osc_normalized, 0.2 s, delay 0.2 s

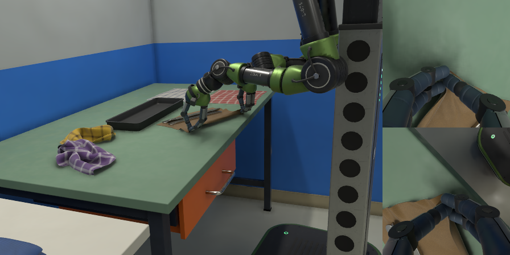R 331 -93 828, 23 -15 -96, -80 53 -27, 0, tips 0 -1 144, 12 2 147, -12 9 146. L 412 207 827, 26 6 -96, 94 19 27, 0, tips 0 5 145, 12 -5 147, -12 -8 147. Base. Camera -250 1322 1204, 49 -82 -28, -87 -50 -5

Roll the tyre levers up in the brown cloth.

[0.000, 0.000, 0.000, 0.000, 0.000, 0.000, 1.00, 0.000, -0.021, 0.007, 0.000, 0.022, 0.007, 0.000, 0.013, 0.003, 0.000, 0.000, 0.000, 0.000, 0.000, 0.000, 1.00, 0.000, 0.029, 0.013, 0.000, -0.026, 0.010, 0.000, -0.019, 0.006, 0.000, 0.000, 0.000]
